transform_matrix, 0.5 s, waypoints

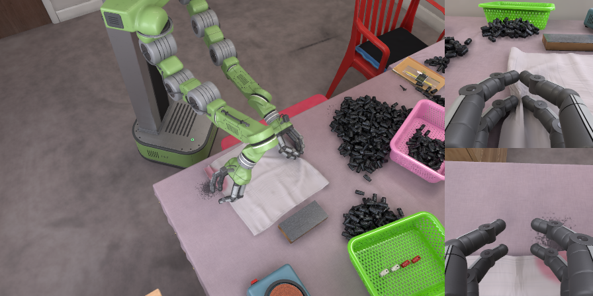R 459 -666 65, -39 -44 -81, -75 66 0, 30, tips 18 -23 147, 18 23 147, -18 23 147, -18 -23 147. L 686 -413 28, 72 -63 -29, -66 -75 -1, 0, tips 18 7 147, 18 -7 147, -18 -8 147, -18 11 148. Camera 583 -1133 1087, -14 53 -84, 97 26 0
right matrix: -0.530 -0.754 -0.388 0.459 -0.610 0.657 -0.443 -0.666 0.589 0.001 -0.808 0.065; gripper: 0.030; thumb: 0.018 -0.023 0.147; index: 0.018 0.023 0.147; middle: -0.018 0.023 0.147; ring: -0.018 -0.023 0.147
left matrix: 0.212 -0.657 0.723 0.686 -0.194 -0.754 -0.628 -0.413 0.958 -0.007 -0.287 0.028; gripper: 0.000; thumb: 0.018 0.007 0.147; index: 0.018 -0.007 0.147; middle: -0.018 -0.008 0.147; ring: -0.018 0.011 0.148

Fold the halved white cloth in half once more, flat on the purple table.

right matrix: -0.530 -0.754 -0.388 0.460 -0.610 0.657 -0.443 -0.666 0.589 0.002 -0.808 0.065; gripper: 0.031; thumb: 0.018 -0.024 0.147
left matrix: 0.213 -0.656 0.724 0.686 -0.195 -0.754 -0.627 -0.413 0.957 -0.008 -0.288 0.031; thumb: 0.018 -0.019 0.133; index: 0.018 0.027 0.127; middle: -0.018 0.027 0.127; ring: -0.018 -0.026 0.127
